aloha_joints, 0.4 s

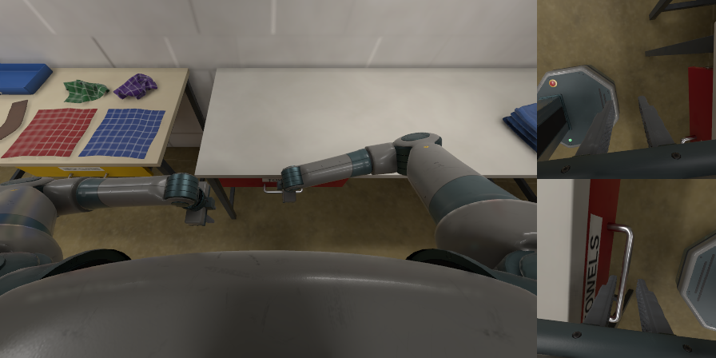R joints 59 25 -110 107 35 -71 10, 473 -75 753, 25 2 -97, -97 -1 -25, 33. L joints 43 51 -86 140 41 -91 -2, 331 215 863, 7 0 -100, 100 0 7, 39. Torso joints 841. Base. Head 0 62. Camera 120 1 1547, 47 0 -88, 0 -100 0
[0.747, 0.882, -1.509, 2.438, 0.723, -1.587, -0.042, 0.31, 1.021, 0.434, -1.923, 1.873, 0.605, -1.242, 0.166, 0.26, 0.841, 0.000, 0.000, 0.000, 0.000, 1.082]

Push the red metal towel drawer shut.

[0.746, 0.881, -1.509, 2.436, 0.721, -1.586, -0.042, 0.31, 1.054, 0.510, -1.929, 2.117, 0.632, -1.378, 0.252, 0.32, 0.842, 0.000, 0.000, 0.000, -0.001, 1.081]
